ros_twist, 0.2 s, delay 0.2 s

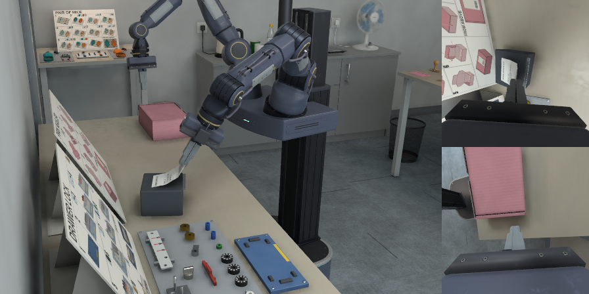R 443 -296 142, 3 20 -98, 99 -17 0, 0. L 652 472 135, 44 -23 -87, -77 40 -50, 0. Base. Camera 1228 1613 659, -48 -80 -35, -86 51 1

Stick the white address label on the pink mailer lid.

right_twist: {linear: {x: 0.000, y: 0.000, z: 0.000}, angular: {x: 0.00, y: 0.00, z: 0.00}}
right_gripper: {position: 0.000}
left_twist: {linear: {x: 0.040, y: -0.019, z: 0.092}, angular: {x: 0.00, y: 0.00, z: 0.00}}
left_gripper: {position: 0.000}
cmd_vel: {linear: {x: 0.000, y: 0.000}, angular: {z: 0.00}}
